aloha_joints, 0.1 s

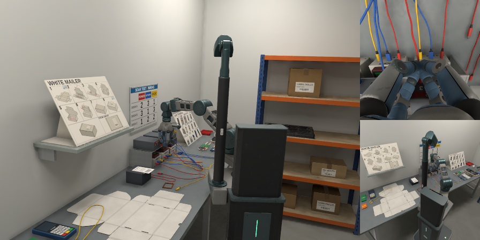R joints -19 -32 47 56 -2 75 -58, 534 457 158, 2 3 -100, -37 93 3, 0, tips 0 -8 159, 10 0 160, 0 7 160, -9 0 159. Torso joints 583. Base. Camera -1463 372 731, 98 -1 -20, 0 -100 3
[-0.332, -0.562, 0.813, 0.982, -0.033, 1.310, -1.018, 0.00, 0.000, -0.008, 0.159, 0.010, 0.000, 0.160, 0.000, 0.007, 0.160, -0.009, 0.000, 0.159, 0.583, 0.000, 0.000, 0.000]

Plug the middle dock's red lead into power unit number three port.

[-0.328, -0.565, 0.808, 0.987, -0.033, 1.311, -1.016, 0.07, 0.000, -0.018, 0.157, 0.017, 0.000, 0.157, 0.000, 0.017, 0.157, -0.018, 0.000, 0.157, 0.583, 0.000, 0.000, 0.000]
